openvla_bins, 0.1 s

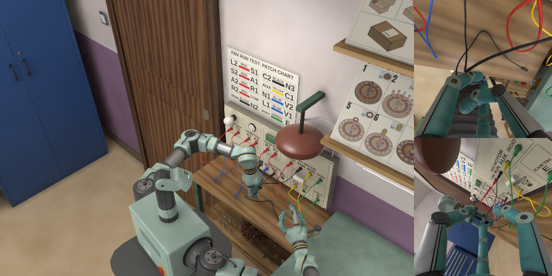R 349 307 1703, -9 -73 68, 6 68 73, 41, tips 0 -28 147, 25 15 146, -25 14 146. L 231 259 1903, 25 76 60, 97 -17 -19, 19, tips 0 -28 101, 10 -3 146, -13 -5 146. Base. Camera 1551, -7 -77 -63

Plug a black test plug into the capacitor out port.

117 120 138 128 128 128 74 128 128 128 128 128 128 128 128 128 125 122 130 121 112 110 8 128 128 128 128 128 128 128 128 128 128 128 128
